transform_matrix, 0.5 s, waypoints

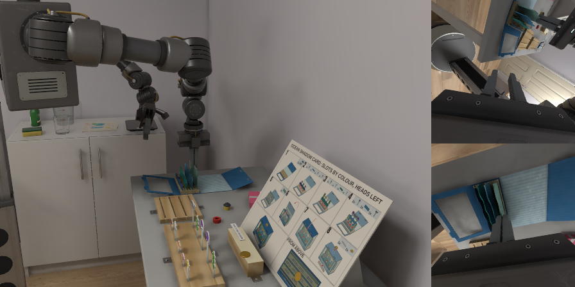R 532 -58 84, 0 0 -100, 97 -24 0, 2. L 443 189 142, -31 -77 -56, 3 -60 80, 25. Base. Camera -68 -1323 602, 46 84 -30, 88 -48 1
right matrix: 0.239 0.971 -0.001 0.532 0.971 -0.239 0.001 -0.058 0.001 -0.002 -1.000 0.084; gripper: 0.002
left matrix: 0.949 0.028 -0.315 0.443 -0.237 -0.596 -0.767 0.189 -0.209 0.802 -0.559 0.142; gripper: 0.025
base: 0.000 0.000 0.000

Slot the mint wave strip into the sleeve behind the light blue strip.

right matrix: 0.239 0.971 -0.001 0.532 0.971 -0.239 0.002 -0.058 0.001 -0.002 -1.000 0.073; gripper: 0.000
left matrix: 0.949 0.028 -0.315 0.443 -0.237 -0.596 -0.767 0.188 -0.209 0.802 -0.559 0.142
